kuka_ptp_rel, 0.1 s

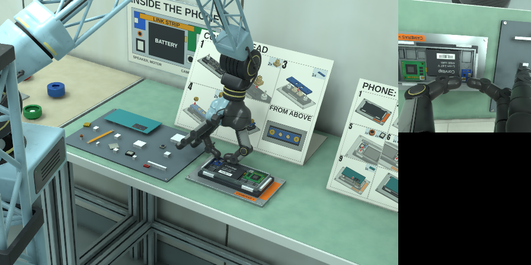R joints 42 53 10 96 -13 42 -97, 587 -372 30, -16 10 -98, 31 95 4, 10, tips 0 -19 158, 30 116 164, 0 14 160, -30 105 172. Torso joints 574. Camera -920 -647 975, 85 19 -49, 24 -97 3

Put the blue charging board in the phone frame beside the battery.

GRIP(13.9)
